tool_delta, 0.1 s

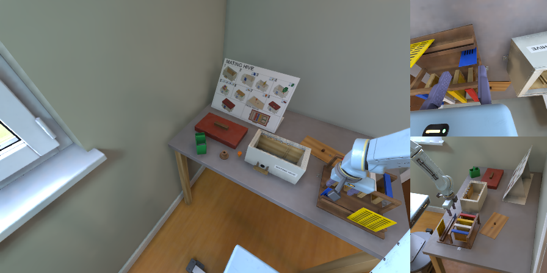R 443 545 296, 7 99 12, -85 0 52, 53. Base. Camera 640, 0 72 70, 100 0 0

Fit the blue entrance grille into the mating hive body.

R503498519500499499500 B500500500
